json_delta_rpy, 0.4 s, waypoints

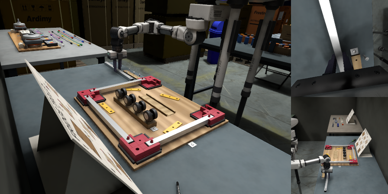R 692 -128 7, 0 0 -100, -98 -22 0, 20. Base. Camera 969 1047 420, -34 -83 -45, -93 36 5

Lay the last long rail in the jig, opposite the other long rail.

{"arm": {"position": {"x": -1.3, "y": 1.7, "z": 9.0}, "rotation": {"roll": -0.2, "pitch": 0.1, "yaw": 0.0}, "grip": 0.00}}
